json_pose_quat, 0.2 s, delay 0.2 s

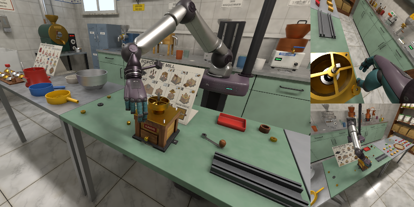R 644 -168 138, 0 1 -100, 71 70 0, 27, tips 16 29 123, 24 71 125, 7 71 125, -10 40 66, -22 39 60. Base. Camera 1015 103 419, -78 -44 -45, -51 86 4
{"arm": {"position": [0.644, -0.168, 0.138], "rotation": [0.001, -0.384, -0.923, -0.002], "gripper": 0.027, "thumb": [0.016, 0.029, 0.123], "index": [0.024, 0.071, 0.125], "middle": [0.007, 0.071, 0.125], "ring": [-0.010, 0.040, 0.066], "little": [-0.022, 0.039, 0.060]}, "base": [0.000, 0.000, 0.000]}

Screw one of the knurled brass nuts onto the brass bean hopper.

{"arm": {"position": [0.643, -0.191, 0.138], "rotation": [0.001, -0.384, -0.923, -0.003], "gripper": 0.034, "thumb": [0.015, 0.021, 0.124], "index": [0.024, 0.070, 0.125]}}
